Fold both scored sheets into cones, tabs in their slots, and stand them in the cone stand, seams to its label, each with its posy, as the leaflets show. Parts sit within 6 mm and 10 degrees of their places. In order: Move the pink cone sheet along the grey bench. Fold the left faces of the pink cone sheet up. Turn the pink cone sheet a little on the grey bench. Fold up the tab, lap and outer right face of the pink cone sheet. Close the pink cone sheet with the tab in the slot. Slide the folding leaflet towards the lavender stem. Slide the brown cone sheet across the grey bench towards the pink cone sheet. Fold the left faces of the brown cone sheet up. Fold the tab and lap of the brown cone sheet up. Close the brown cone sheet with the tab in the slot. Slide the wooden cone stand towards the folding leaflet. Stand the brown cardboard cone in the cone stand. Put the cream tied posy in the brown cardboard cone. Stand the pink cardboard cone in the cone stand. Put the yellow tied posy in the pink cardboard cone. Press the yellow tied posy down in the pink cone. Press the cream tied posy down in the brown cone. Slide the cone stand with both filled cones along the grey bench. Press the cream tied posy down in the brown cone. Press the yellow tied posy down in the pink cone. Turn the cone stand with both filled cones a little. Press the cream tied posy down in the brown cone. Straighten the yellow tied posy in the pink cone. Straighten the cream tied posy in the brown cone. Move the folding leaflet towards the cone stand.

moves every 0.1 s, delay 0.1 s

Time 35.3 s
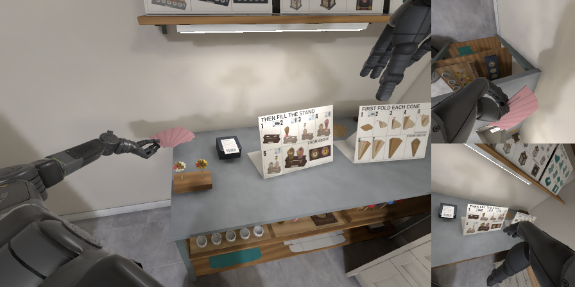C540 R567521317500600500548500588096t515488623i521606624m504606625r487607622l472604602e607508245 L428629408577500564500400500000t516459624i524447625m507447625r490458556l478459551e388576302 E528540

B495477556
B494474564
B494472571
B494470575
B494469576
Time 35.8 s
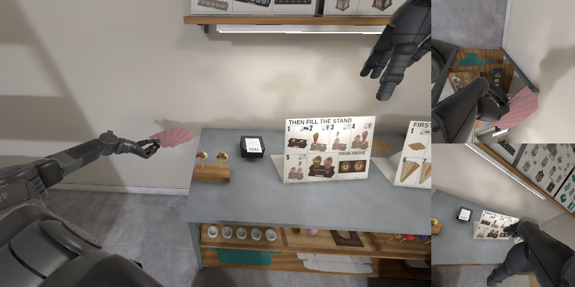C540 R567521317500600500548500588096t515488623i521606624m504606625r487607622l472604602e607508246 L428629408577500564500400500000t516459624i524447625m507447625r490458556l478459551e388576303 E528540

B494469576
B494470572
B495472569
B495475561
B495479553
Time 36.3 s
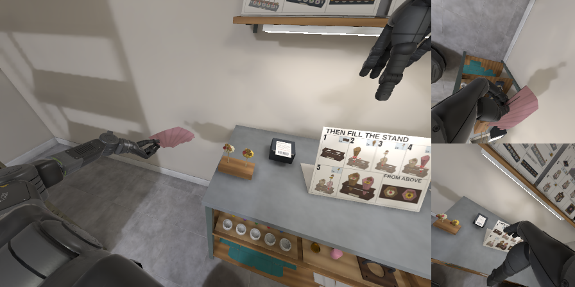C540 R567521317500600500548500588096t515488623i521606624m504606625r487607622l472604602e606508246 L428628409577500564500400500000t516459624i524447625m507447625r490458556l478459551e387576303 E528540

B496483541
B498488530
B498493519
hold
hold
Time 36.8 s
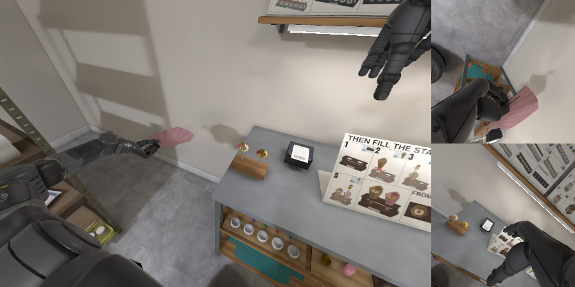C540 R566521317500600500548500588096t515488623i521606624m504606625r487607622l472604602e605508247 L427628409577500564500400500000t516459624i524447625m507447625r490458556l478459551e387576303 E528540

hold
hold
hold
hold
hold
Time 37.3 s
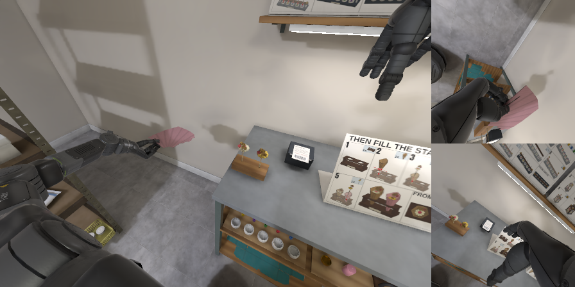C540 R567521317500600500548500588096t515488623i521606624m504606625r487607622l472604602e606508246 L428629408577500564500400500000t516459624i524447625m507447625r490458556l478459551e388576303 E528540

hold
hold
hold
hold
E496502
E476507
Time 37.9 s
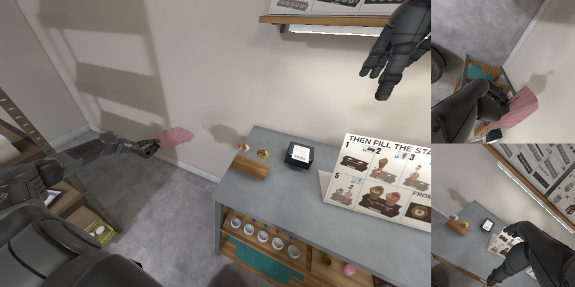C540 R567521317500600500548500588096t515488623i521606624m504606625r487607622l472604602e606508246 L428629408577500564500400500000t516459624i524447625m507447625r490458556l478459551e388576303 E528540

E446514
E419521
E406525
E415523
E443515
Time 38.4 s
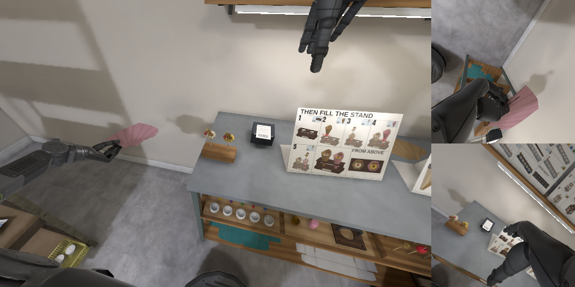C545 R533519336500600500516500599096t515488623i521606624m504606625r487607622l472604602e594506282 L371627375551500586500400500000t516459624i524447625m507447625r490458556l478459551e369574262 E508545

hold
hold
hold
hold
hold
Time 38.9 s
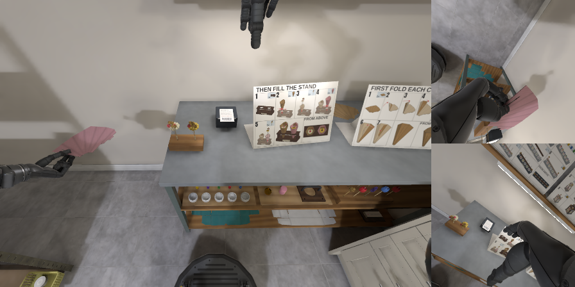C547 R517519340500600500501500600096t515488623i521606624m504606625r487607622l472604602e586506296 L352626355538500593500400500000t516459624i524447625m507447625r490458556l478459551e366574243 E500547

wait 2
Rr500499500
Ri501500500m501500500r500482501l500495503
Ri502500500r501452490l503467506
Ri502500500m502500500r502438461l507440489
Rr502458450l507444460
Rr501484463l502472455
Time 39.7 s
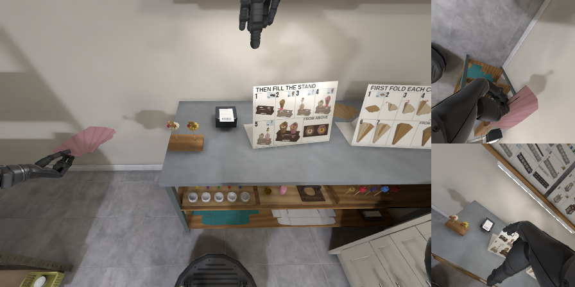C547 R517519340500600500501500600096t515488623i523605624m506606625r489542586l478543590e586506296 L352626355538500593500400500000t516459624i524447625m507447625r490458556l478459551e366574243 E500547

Rr501498481
Rl500502491
Rr500500495l501500496
R500500499500500501500
R497502498499499503500
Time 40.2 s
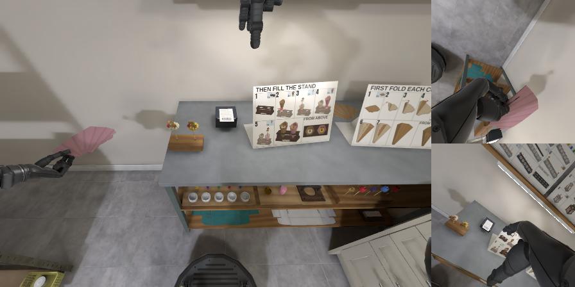C547 R517519340500600500501500600096t515488623i523606624m506606625r490540566l479539561e586506296 L352626355538500593500400500000t516459624i524447625m507447625r490458556l478459551e366574243 E500547

R493504497497499506500
R488506496495498510500e500504503
R482508494492498513500e501506504
R477510491490498517500e502509505
R473509488487498521500e502512507
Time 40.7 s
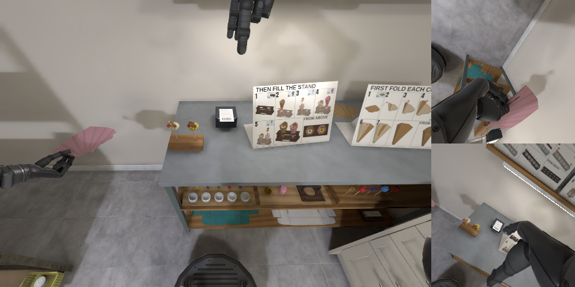C547 R508522337481598489497510599096t515488623i523606624m506606625r490540566l479539560e586509298 L352626355538500593500400500000t516459624i524447625m507447625r490458556l478459551e366574243 E500547

R470507484484499525500e504515508
R467503481480500528500e503517509
R466497478476501531500e504519509
R466491477472502533500e504521509
R469482477467503534500e506523508
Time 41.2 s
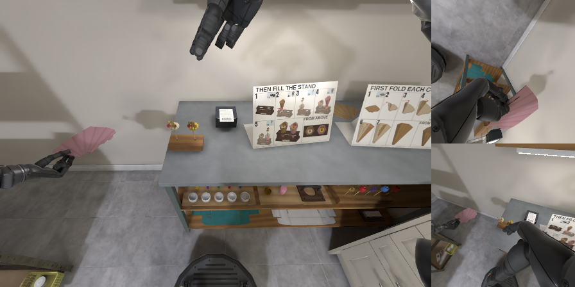C547 R489522327439568459485541590096t515488623i523606624m506606625r490540566l479539560e589518301 L352626355538500593500400500000t516459624i524447625m507447625r490458556l478459551e366574243 E500547

R472474478461505536500e507526508
R479465483455506537500e507528508
R487457491450507537500e506530508
R497452503444508536500e508532506
R506451514440507534500e507531505
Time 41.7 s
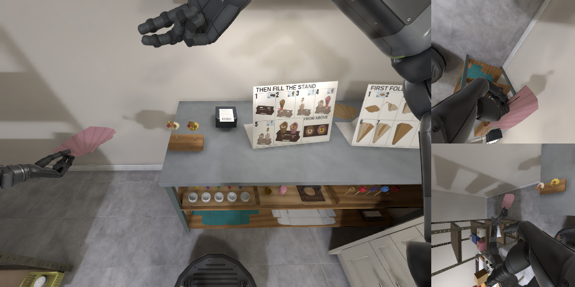C547 R478501321416479450454577544096t515488623i523606624m506606625r490540566l479539560e593531305 L352626355538500593500400500000t516459624i524447625m507447625r490458556l478459551e366574243 E500547

R514454522436505532500e507529503
R517462525433502528500e507525501
R518472527430499525500e505523501
R517484528430495522500e505520500
R515497528428493520500
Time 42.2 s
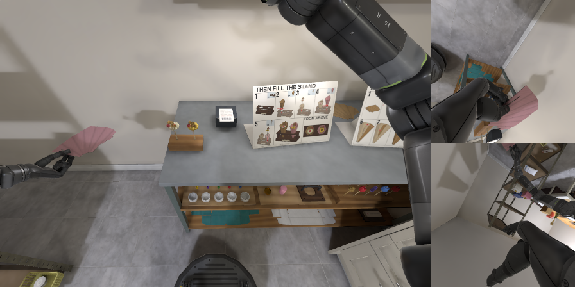C547 R486482337442421521421548462096t515488623i523606624m506606625r490540566l479539560e596543305 L352626355538500593500400500000t516459624i524447625m507447625r490458556l478459551e366574243 E500547

R511510525429490517500
R505521518431489515500
R501533515431489512500
R502549524430494510500
R510569544431504507500e504511498
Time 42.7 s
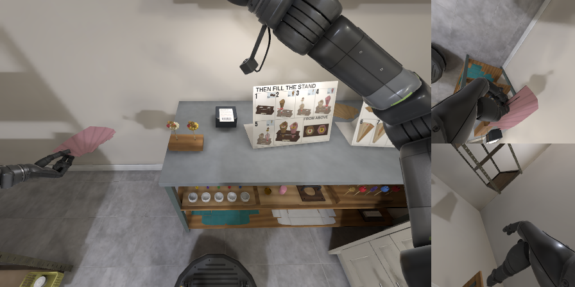C547 R489497351448480583428458445096t515488623i523606624m506606625r490540566l479539560e599548304 L352626355538500593500400500000t516459624i524447625m507447625r490458556l478459551e366573243 E500547

R522588561434515503500e504514498
R534599564437521500500e505511497
R542602551442524499500e506507496
R546602535445526499500e506505496
R549599519448527498500e504506497
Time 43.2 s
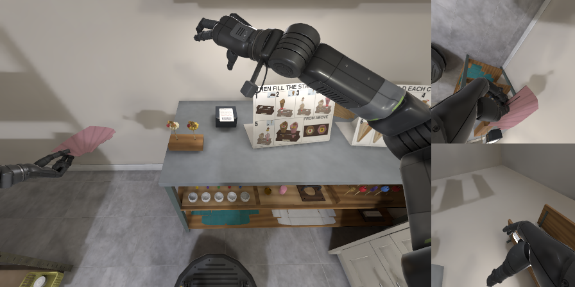C547 R506550377476569568428440535096t515488623i523606624m506606625r490540566l479539560e602554301 L352626355538500593500400500000t516459624i524447625m507447625r490458556l478459551e365573243 E500547

R550592504451527497500e505507496
R549582491455526497500e505505496
R547573483459526496500e504503497
R544564477462525495500e504504497
R541554473466523494500
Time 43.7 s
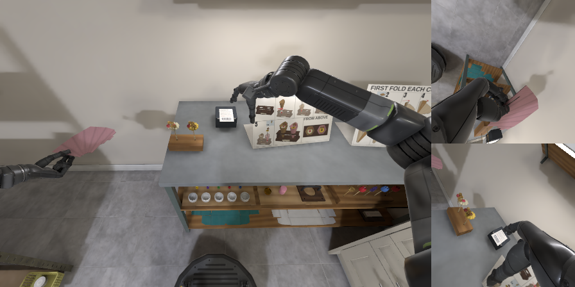C547 R530593370497600503458496591096t515488623i523606624m506606625r490540566l479539560e605557299 L351626355538500593500400500000t516459624i524447625m507447625r490458556l478459551e365573243 E500547

R536544471470520493500
R532536470473518493500
R528528472476516494500
R525522475480514494500e502501498
R519515479484511495500e501499499
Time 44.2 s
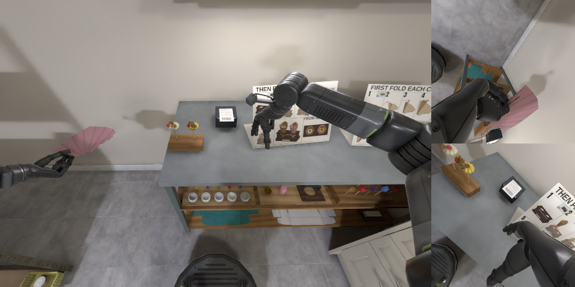C547 R546611354500591459489541591096t515488623i523606624m506606625r490540566l479539560e607560298 L351626355538500593500400500000t516459624i524447625m507447625r490458556l478459551e365574243 E500547

R515511482487509496500e500500500
R511508486490506497500e500501500
R508504491494503498500
hold
R502500498499501499500
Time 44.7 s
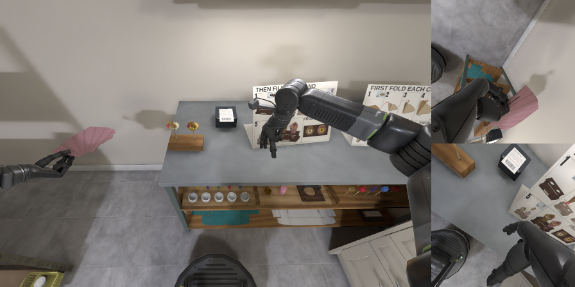C547 R551614348500584446500554584096t515488623i523606624m506606625r490540566l479539560e607560297 L351626355538500593500400500000t516459624i524447625m507447625r490458556l478459551e366574243 E500547

hold
R501499499 Lt503486495r500499500l500499500
hold
hold
hold
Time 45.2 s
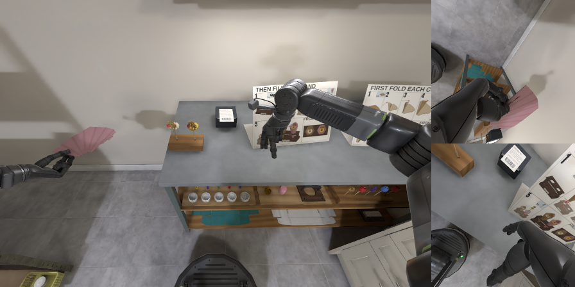C547 R551614347500584445501555584096t515488623i523606624m506606625r490540566l479539560e607560298 L351626355538500593500400500000t516459624i524447625m507447625r490457556l478458551e366574243 E500547

R501498499
R502498498
hold
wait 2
Rt500503501i500494501m500497500 L515500496500502500500
Rt500505501i500492501m500495500 L529501493500504500500
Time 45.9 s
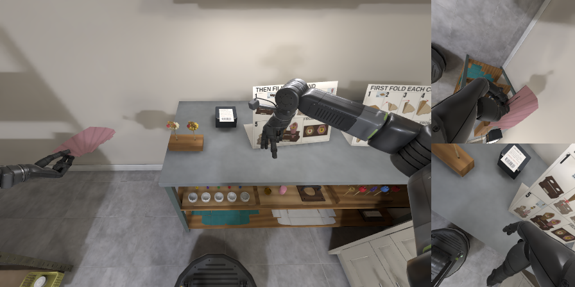C547 R551614347500584445501555584096t515488623i523605624m506606625r490540566l479539560e607560297 L352626355538500593500400500000t516459624i524447625m507447625r490457556l478458551e365573243 E500547

Ri500493501m500495500 L542501490500506500500
Rt500505501i501495500m500495500 L548500487501508499500
Rt500506500i501495500m500495500 L552500485500511499500e498493488
Ri500496500m500495500 L553501482500512499500e499498488
Rt500504500i500495500m500495500 L553503480499513500500e499494490
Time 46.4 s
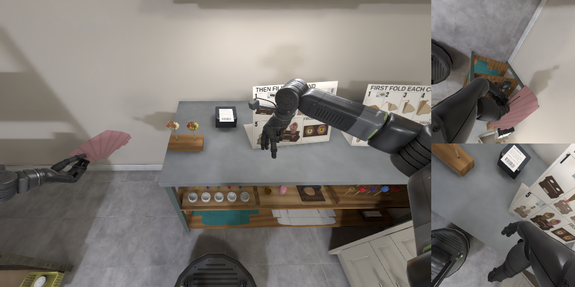C547 R551614347500584445501555584084t515497625i524594625m506598625r490540566l479539560e607560297 L374627349550500587499400500000t516459624i524447625m507447625r490457556l478458551e364568237 E500547

Rt500505500i500495500m500495500 L552506478498513501500e498489495
Rt500505500i500496500m500495500 L550509477497513502500e498488499
Rt500505500i500495500m500495500 L550513474496513503500e499493500
Rt500505500i500495500m500495500 L548514473497514503500e500498500
Rt500505500i500495500m500495500 L546514473499515502500
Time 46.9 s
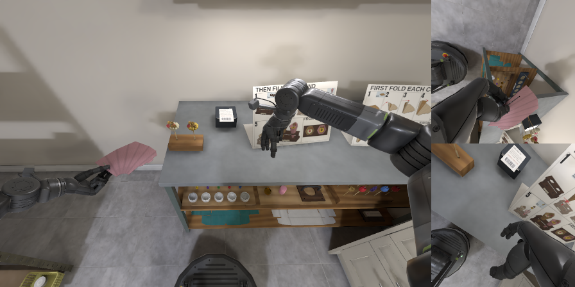C547 R551614347500584445501555584070t515504624i524586625m506590625r490540566l479539560e607560297 L401633337568505573503400504000t516459624i524447625m507447625r490457556l478458551e363564236 E500547

Rt500505500i500495500m500495500 L546513473503516501500
Rt500504500i500495500m500495500 L547512476506516499500
Rt500504500i500495500m500495500 L550510483506512499500
Rt500504500i500495500m500495500 L554508492505506499500
Rt500504500i500495500m500495500 L553505498503501500500
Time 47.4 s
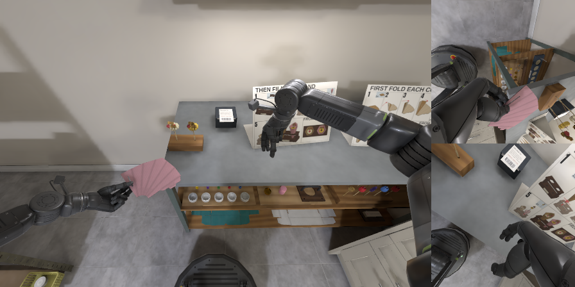C547 R551615347500584445501555584055t515511624i524578626m506582625r490540566l479539560e607560298 L425639325583501556503400497000t516459624i524447625m507447625r490457556l478458551e365575234 E500547

Rt500504500i500495500m500495500 L549505501501498500500
Rt500504500i500495500m500495500 L543503503500497501500
Rt500504500i500495500m500495500 L539503502500497500500e506517515
Rt500504500i500495500m500495500 L536502502500497500500t501487495e512530503
Rt500504500i500495500m500495500 L536504501499497500500e520546491
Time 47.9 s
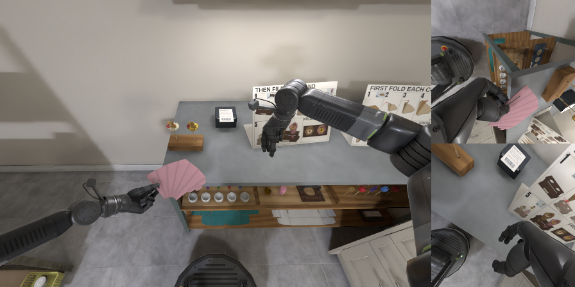C547 R551614347500584445501555584041t515517624i524570626m506574625r490540566l479539560e607560297 L448641326581499558503400495000t516459624i524447625m507447625r490457556l478458551e369584240 E500547

Rt500505500i500494500m500495500 L543504502498495501500e537565482
Rt500505500i500494500m500495500 L550507503498493501500e557579476
Rt500505500i500494500m500495500 L554508504498492501500e575581474
Rt500505500i500494500m500495500 L551512503498492502500e584569475
Rt500505500i500494500m501495500 L543515502499493501500e580551478
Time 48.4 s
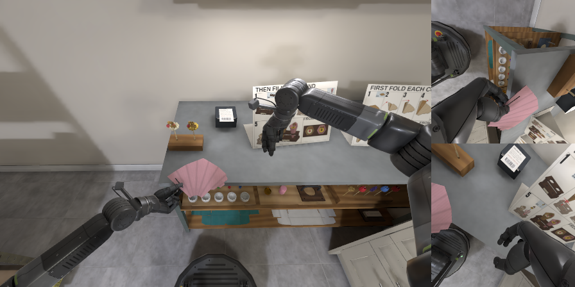C547 R551614347500584445501555584026t515524624i524562626m506566625r490540566l479539560e607560298 L471645328575502566504400498000t516459624i524447625m507448625r490457556l478458551e398619230 E500547

Rt500505500i500494500m501495500 L533519501499494501500e568533481
Rt500505500i500494500m500495500 L521521501e551520486
Rt499505500i500494500m500495500 L512521501499498500500e538512489
Rt499505500m500495500 L504514501
Rt500505500i500497499m500495500 Lt501489497i499506498m499505498
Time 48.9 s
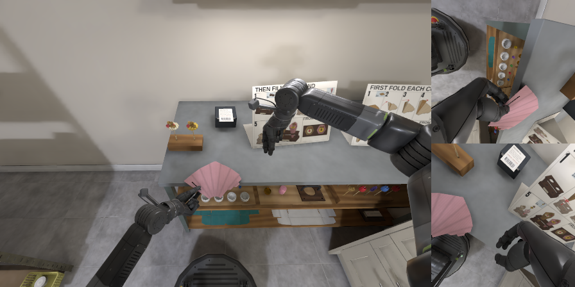C547 R550614347500584445500555584010t515531625i524553626m506558625r490540566l479539560e606560298 L483655329570504571505400500000t516459624i524447625m507448625r490457556l478458551e421629223 E500547

Rt500506500m500494500 Lt500496499i500502499m500502499
Rt500506500m500494500 Lt500501500i500499500m500499500
Rt500506500
Rt500506500 Lt500501500i499498500m500498500
Rt500505498i499498499m500498498l500500499 Lt500502500i500497500m500498500
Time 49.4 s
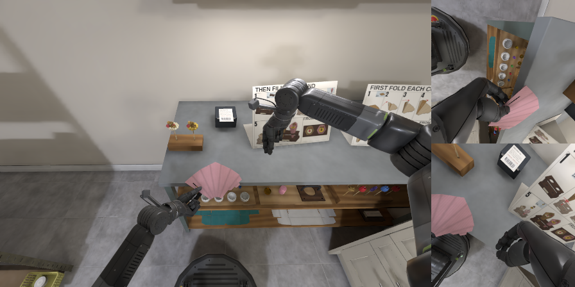C547 R551614347500584445500555584000t515539625i524550625m507551626r490540566l479539560e607560298 L483656329570504571505400500000t516461625i524446626m507446625r490457556l478458551e421629223 E500547

Rt502518493i497492497m499492495r500501498l500500498 Lt500505500i500495500m500495500r500500501l500500501
Rt503525488i496488495m498488493r500500497l501500497 Lt500510500i500490500m500490500r500501502l501502503
Rt502515494i498493497m499493496r500500497l501501497 Lt500511500i500490500m500489500r500502506l501503505
Rt501505498i500497499m499498499r500500497l501501497 Lr500501504l500501504
Rt500501499i501499500m498500500r500500497 Ll500500503
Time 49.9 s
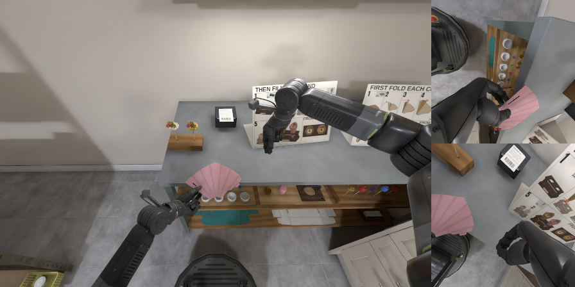C547 R551614347500584445500555584000t516543624i523550625m507549624r490540563l479540557e607560298 L483656329570504571505400500021t515471625i524435625m507435625r490459560l478460555e421629223 E500547

Rr500500497l500500498 Lr500500502l500500503
Rm499500500r500501498l500501498 Ll500500502
Lr500500502
Rr500501500l501500500 Lr500500502l501500501
Rm500499500l500500501 Lr500500502
Rt501503499
